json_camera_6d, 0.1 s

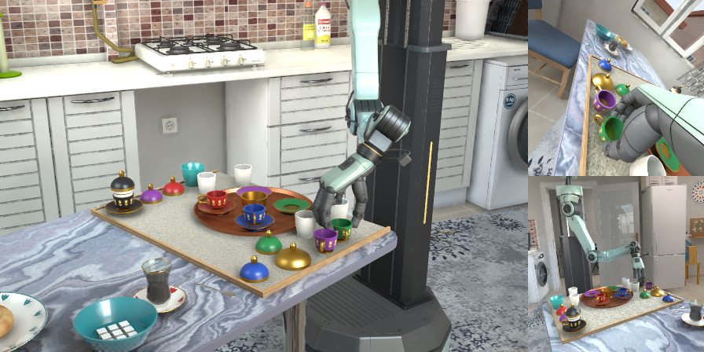R 183 111 1554, -1 94 33, -96 8 -27, 47, tips 19 22 149, 31 88 150, 8 88 150, -13 48 78. Base. Camera 671, 0 -94 -33
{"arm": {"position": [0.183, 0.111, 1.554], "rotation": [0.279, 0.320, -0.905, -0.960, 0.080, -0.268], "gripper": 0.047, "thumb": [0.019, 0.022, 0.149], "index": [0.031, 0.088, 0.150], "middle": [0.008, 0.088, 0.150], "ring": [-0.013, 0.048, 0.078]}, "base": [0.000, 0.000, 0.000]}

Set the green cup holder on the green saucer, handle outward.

{"arm": {"position": [0.183, 0.103, 1.551], "rotation": [0.279, 0.319, -0.906, -0.960, 0.080, -0.268], "gripper": 0.031, "thumb": [0.020, 0.033, 0.147], "index": [0.031, 0.083, 0.149], "middle": [0.008, 0.084, 0.149], "ring": [-0.013, 0.048, 0.075]}, "base": [0.000, 0.000, 0.000]}
